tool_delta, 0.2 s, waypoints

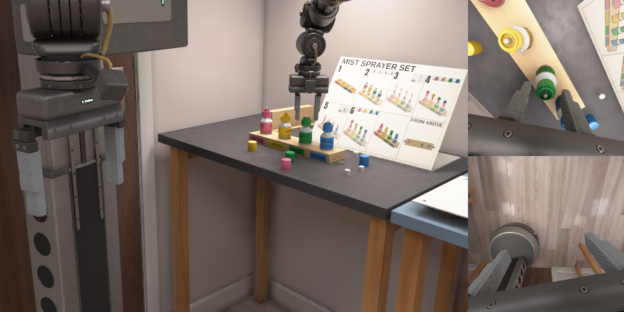R -180 217 572, 0 100 0, -52 0 -86, 110. L 220 333 1499, 0 100 0, 100 0 -2, 43. Base. Camera 447, 0 29 96, 100 -1 0

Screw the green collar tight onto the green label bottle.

R500500500 L500500497500500436492 B500500500
